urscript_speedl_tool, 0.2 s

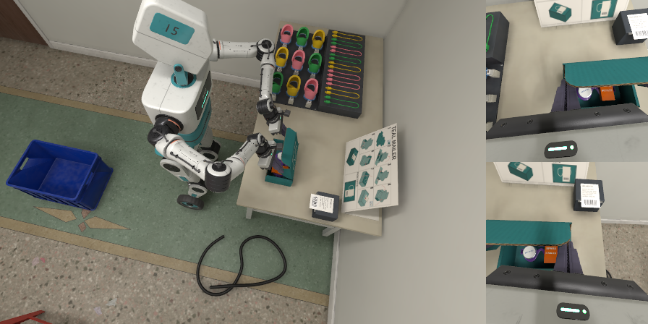R 214 1227 520, 53 83 -16, -33 3 -95, 2. L 262 1227 710, 55 83 -10, -15 -2 -99, 2. Base. Camera 2159, 2 91 42, 100 -2 0

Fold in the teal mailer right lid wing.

speedl(in_tool([-0.063, 0.006, 0.015, 0.02, 0.60, -0.01]), a=5) # right
rq_move(255) # right
speedl(in_tool([-0.060, -0.004, 0.013, -0.07, 0.62, 0.01]), a=5) # left
rq_move(255) # left
set_base([0.000, 0.000, 0.00])
